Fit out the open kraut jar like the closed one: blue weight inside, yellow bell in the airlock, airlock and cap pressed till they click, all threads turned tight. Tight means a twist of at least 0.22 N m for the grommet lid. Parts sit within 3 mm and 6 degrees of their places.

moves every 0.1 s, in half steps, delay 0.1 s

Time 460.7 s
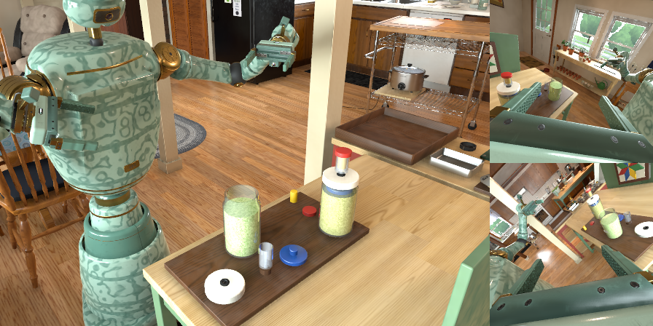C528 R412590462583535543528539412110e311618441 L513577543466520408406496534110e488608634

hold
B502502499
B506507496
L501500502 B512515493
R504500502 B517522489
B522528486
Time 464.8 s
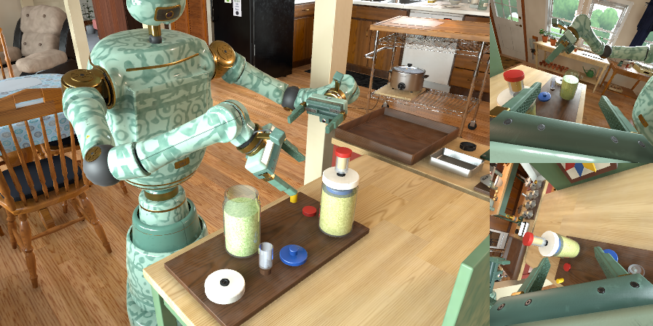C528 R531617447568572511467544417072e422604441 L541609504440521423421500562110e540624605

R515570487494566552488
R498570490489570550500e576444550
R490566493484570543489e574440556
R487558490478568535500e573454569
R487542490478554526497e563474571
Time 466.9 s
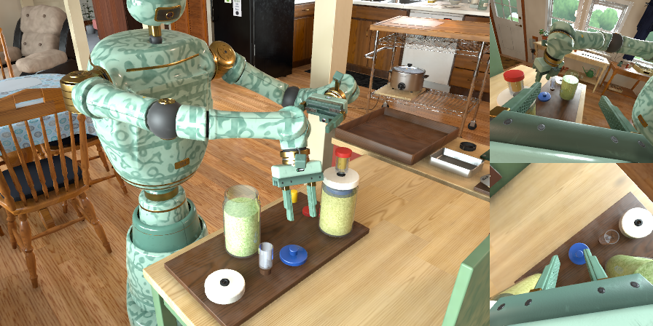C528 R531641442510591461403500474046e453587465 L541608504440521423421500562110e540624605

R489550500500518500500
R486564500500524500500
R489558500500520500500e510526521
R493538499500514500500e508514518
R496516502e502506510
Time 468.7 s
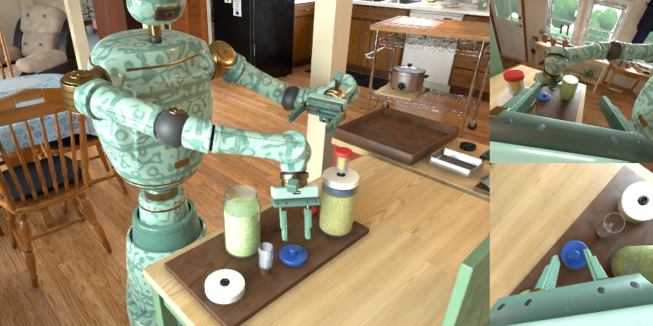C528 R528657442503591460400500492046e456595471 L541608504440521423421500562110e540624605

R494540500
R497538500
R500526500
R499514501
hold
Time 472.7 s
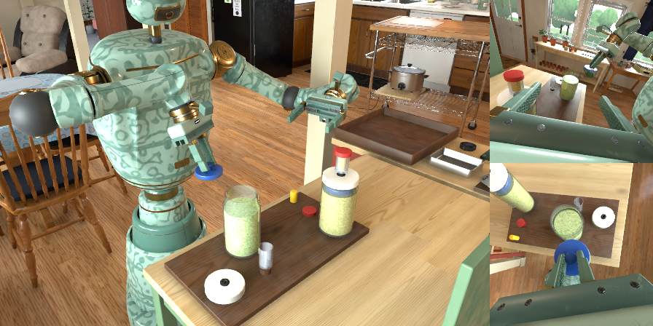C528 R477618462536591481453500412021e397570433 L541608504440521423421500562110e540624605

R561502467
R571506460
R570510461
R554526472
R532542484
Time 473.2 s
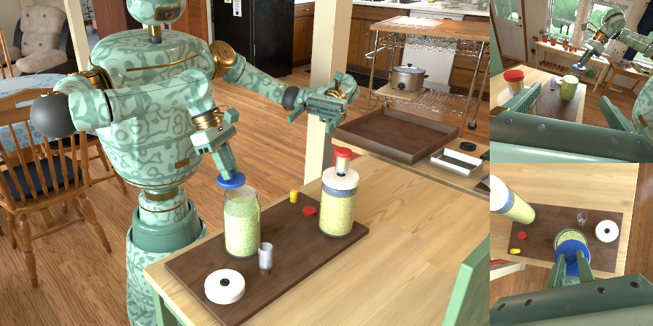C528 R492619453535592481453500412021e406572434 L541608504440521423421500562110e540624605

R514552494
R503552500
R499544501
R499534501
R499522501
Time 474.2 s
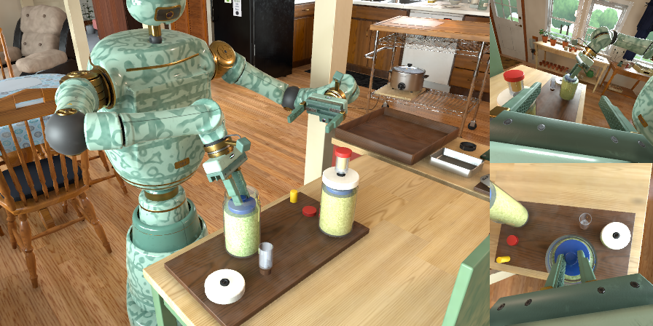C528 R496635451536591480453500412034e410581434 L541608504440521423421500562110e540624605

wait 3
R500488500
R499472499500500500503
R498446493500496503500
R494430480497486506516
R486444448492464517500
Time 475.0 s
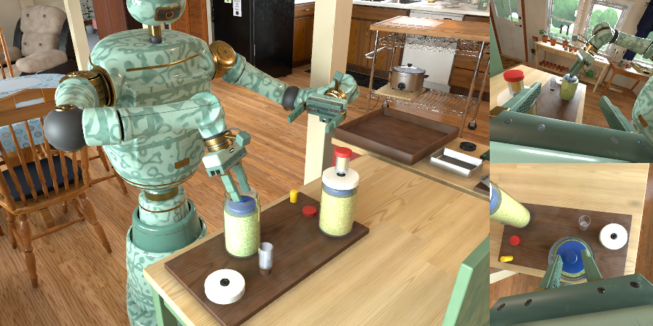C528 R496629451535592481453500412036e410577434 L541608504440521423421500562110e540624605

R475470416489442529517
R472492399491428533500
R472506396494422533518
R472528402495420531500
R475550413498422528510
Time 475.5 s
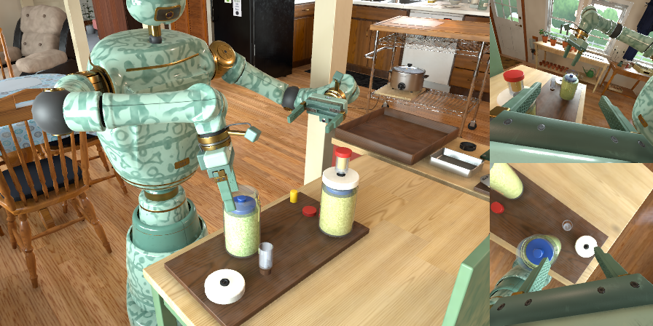C528 R491622430521597490504489401087e407569435 L541608504440521423421500562110e540624605

R479578438499432524500
R485596461500444517506
R491608483502456513500
R496608496502466510505
R496602502502474507500
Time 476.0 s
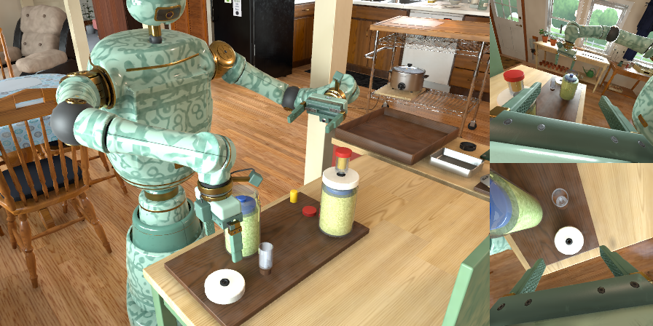C528 R486642416505600498558495418103e414577436 L541608504440521423421500562110e540624605

R497590503502478504500
R497566503502484504500
R499540501500490503500
R499516501
hold
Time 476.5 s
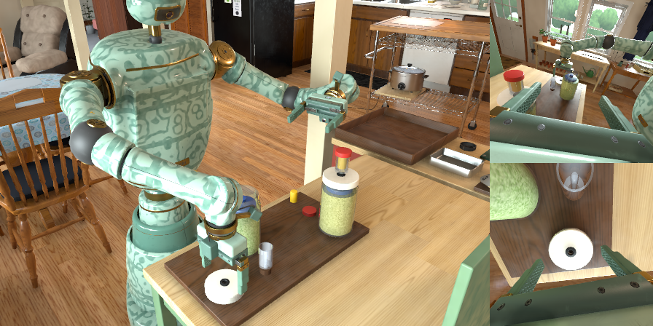C528 R486663415500600500572500430108e419588438 L541608504440521423421500562110e540624605

R499498501500500500500
hold
hold
R500508500
R499518501
R499528501
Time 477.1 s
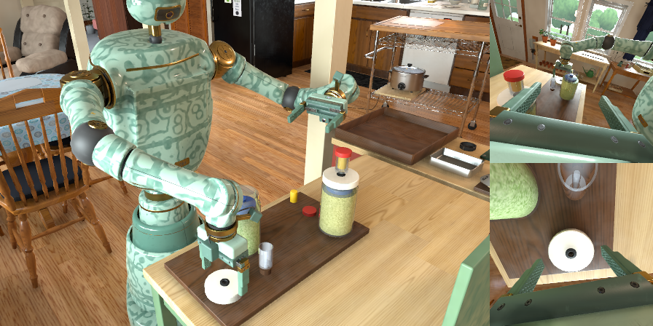C528 R486664416500600500572500431108e420589438 L541608504440521423421500562110e540624605

R500532503
R500528503
R499514501500500500460 L499500499
R499504499500500500460 L493506493
R500498500500500500460 L483516483
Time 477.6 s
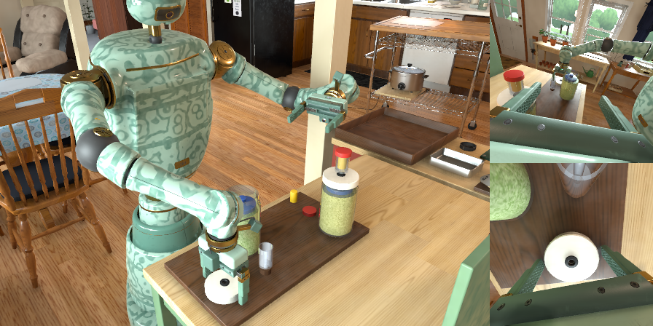C528 R486671416500600500572500431100e421593439 L541608504440521423421500562110e540624605

R500488500500500500490 L467534466
R500472500500498500490 L453550447
R497446500500488500490 L443562438
R497422500500478500500 L439566434500502500500
R500404500500470500500 L439568431
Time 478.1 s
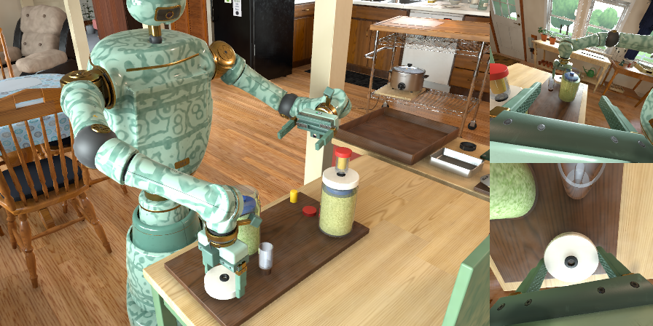C528 R486665416500600500574500433089e420590438 L532619494439521423421500562110e537630599

R500394500500464500500 L439570431
R500388500500462500500 L439570431e459540447
R500390503500458500500 L439568431
R505396518501448501500 L442564434
R509404537501436501500 L448560442500500500500
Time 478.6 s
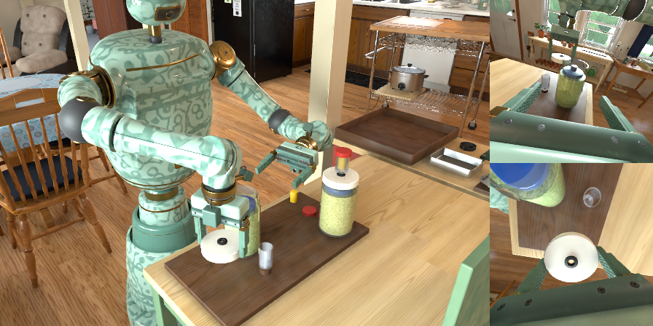C528 R486638416500600500592499460089e417574437 L516637475438521424422500563110e528639585

R517430563500424500500 L462544459
R523460586500414500500 L477526475
R527486600501412501500 L490512490
R530502602503414500500 L497504497
R527510597501420499500
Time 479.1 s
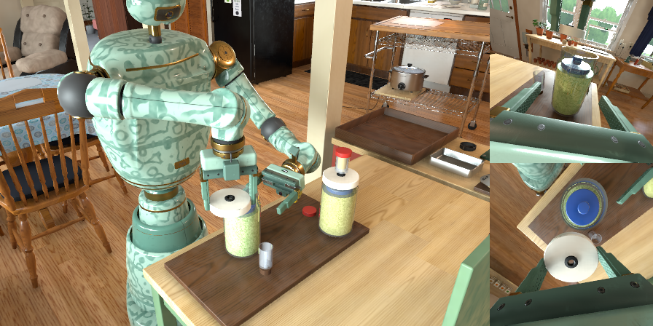C528 R491623433500600499596500528089e419563440 L507647466438520424422500563110e521643577

R522512584501430499500
R514512558501454499500
R506514531503476500500
R502510513
R499504504500498500500
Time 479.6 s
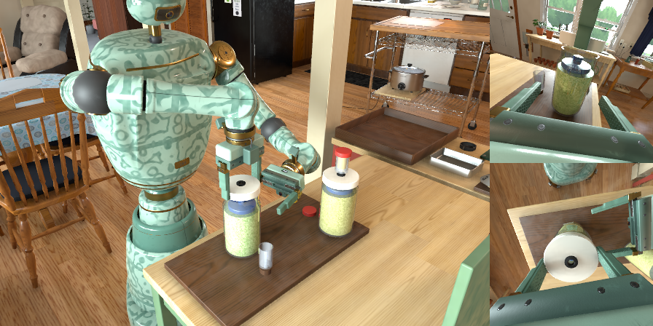C528 R496626451500600500570500571089e424563443 L507647465438521424422500563110e521643577

hold
hold
R500500500
R500504500
R499508501
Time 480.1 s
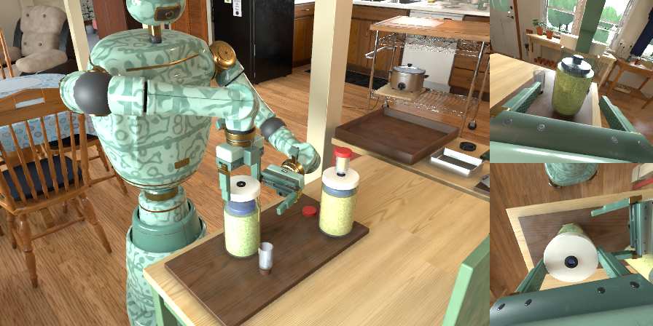C528 R496627452500600500568500573089e425563443 L507647465438521424422500563110e521643577

R499510501
R499508501
R499508501
R499508501
R500508500
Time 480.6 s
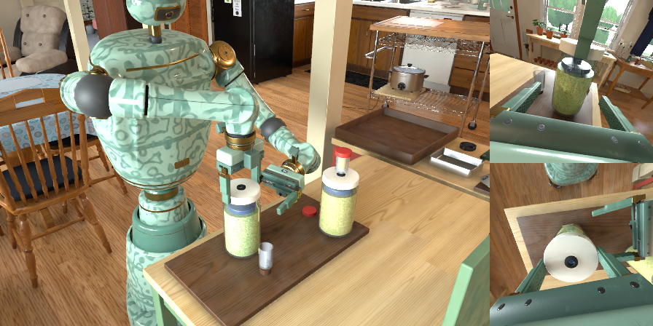C528 R496630452500600500569500573089e425565443 L507647465438521424422500563110e521643577

R500508500
R499508501
R500508503
R500498500
hold
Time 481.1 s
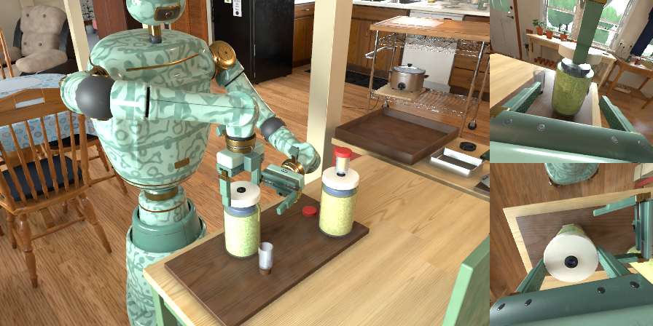C528 R496631452500600499569501573089e425565443 L507647465438521424422500563110e521643577

hold
R499498501
hold
hold
R499498501501550499506 L491502492
R499498501501598499500 L481504479
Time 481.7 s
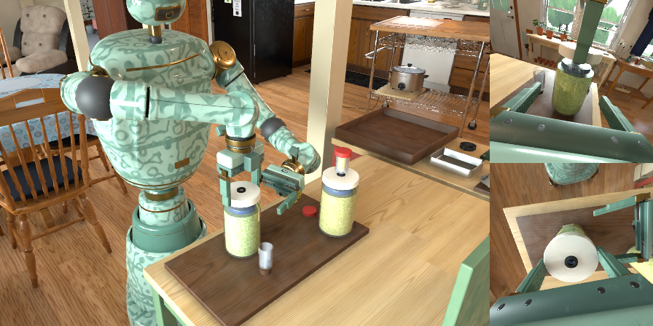C528 R496631452500600499571501571089e425565443 L507647465438521424422500563110e521643577

R499498501501620499500 L466508463
R500498503500622500500 L458512452
R500498503500624500500 L452514446
R501498501500624500500 L451514448
R500498500500624500500 L462510459
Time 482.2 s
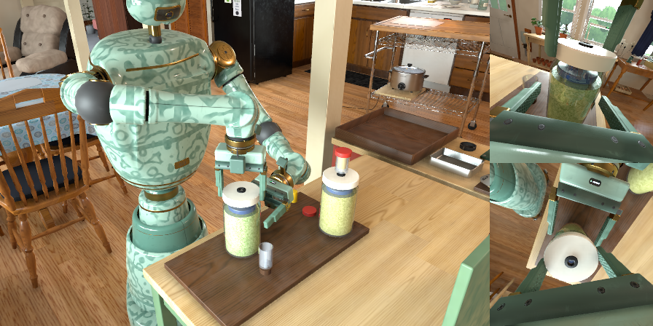C528 R496631452500600500596500470090e425568442 L497650454438521424422500563110e517643568

R500498500500624500500 L475506474
R500498500500624500500 L490502488
R500498500499624501500 L496500496500500500470
R500498500499624501500
R500498500499624501500
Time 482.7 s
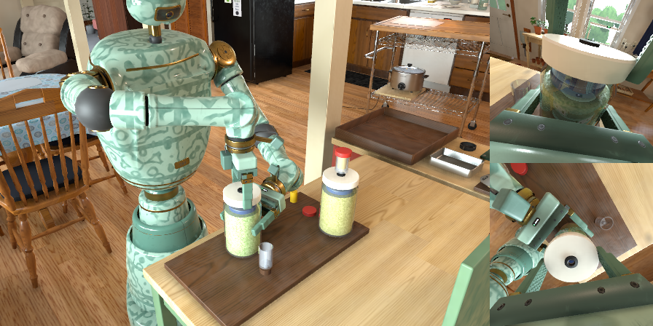C528 R496632452500600500515500401090e424571441 L492652449438521424422500563093e513642562

R500498500499624501500
R500498500499622501500
R499498499499622501500e500522497
R499498499500624500500
R499498499500624500500
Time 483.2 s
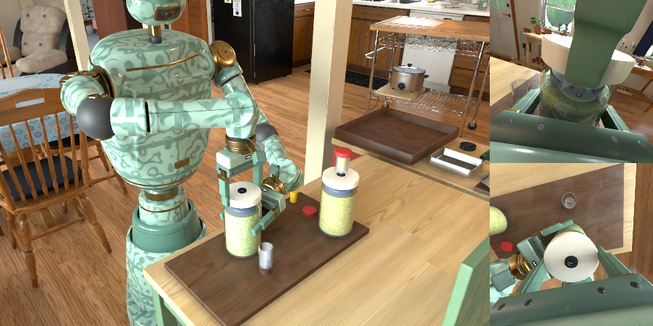C528 R496632452500600500418500442090e424575440 L493652449438521424422500563093e513642562

R500498500500622503500
R500498500500624503500
R499498499500624500500
R497498500500624500500
R499498499501622501500
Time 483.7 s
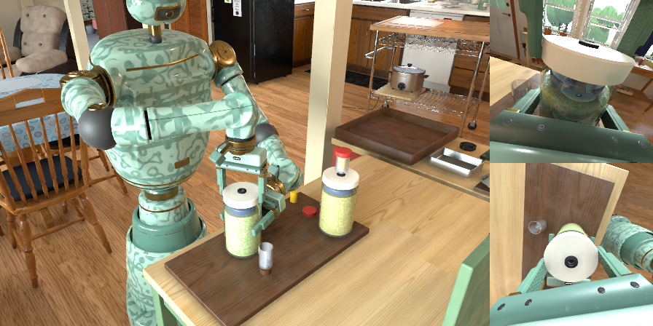C528 R496632452501600500412501548090e424580440 L492652449438521424422500563093e513642562

R500498500501622501500
R499498499501618501500
R497498500500592500500
R497498500500560500512
R499498501500530500500
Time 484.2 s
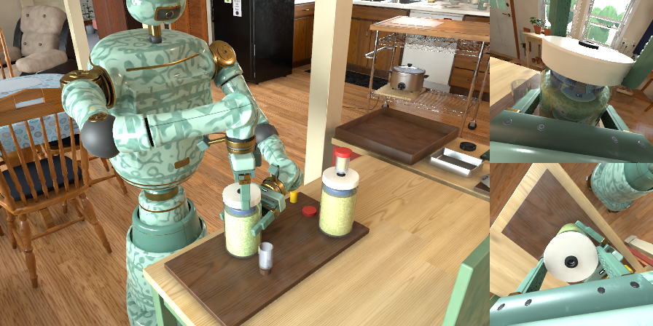C528 R496632452501600500489500599090e425585440 L492652449438521424423500563093e513642562

R499498501
hold
R500498500500492500500
R499498501500456500500
R499500501500416500500
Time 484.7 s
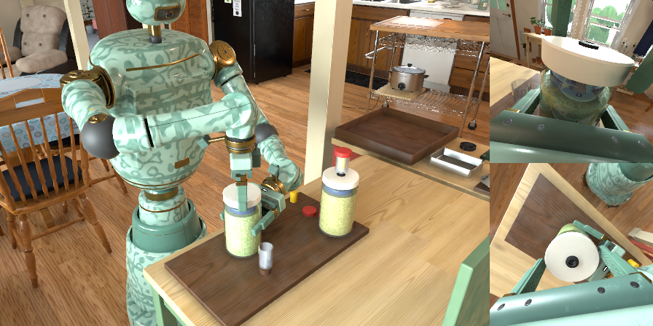C528 R496632452501600500493500600102e425586440 L493652449438521424422500563093e513642562

R499500501500394500500
R500498500500390500500
R500498500500390500500
R499500501500390500500
R499500501500390500500
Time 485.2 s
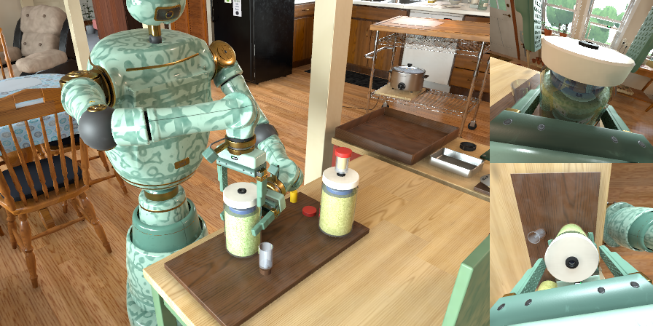C528 R496632452500600500415500552102e424581440 L493652449438521424422500563093e513642562

R499498501500390500500
R501498501500390500500
R501498501500392497500
R499500501501392499500
R497498500500390500500
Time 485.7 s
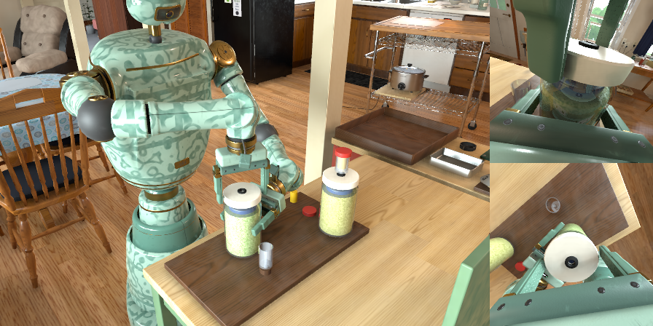C528 R496632452500600500409500458102e425576440 L493652449438521424422500563093e513642562

R499498501500390500500
R499500501500398500500
R499500501501434499500
hold
hold
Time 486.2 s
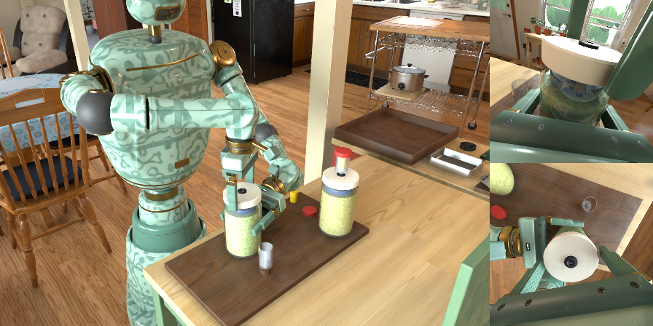C528 R496632452500600500467500406102e425572441 L493652449438521424422500563093e513642562

R500498500
R500498500500500500484
hold
hold
hold
R499498499500508500500
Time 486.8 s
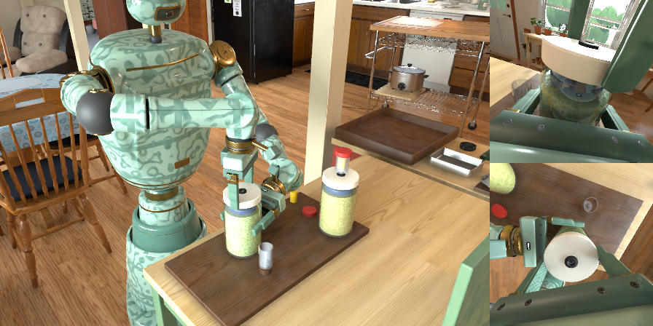C528 R496632452500600500467500406091e425572441 L493652449438521424422500563093e513642562

R499498499499544501500
R499498499499584501500
R499500499497606500500e500518497
R499500499497610500500
R499498499499610501500
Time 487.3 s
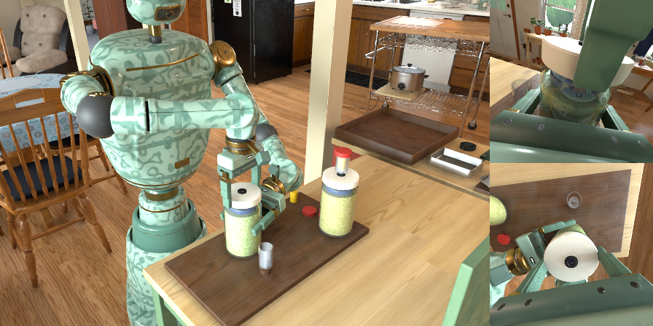C528 R496632452500600501426501433091e424575440 L493652449438521424422500563093e513642562

R499498499499610501500
R499498499499610501500
R499498499499610501500
R499498499500610503500
R499498499500608503500
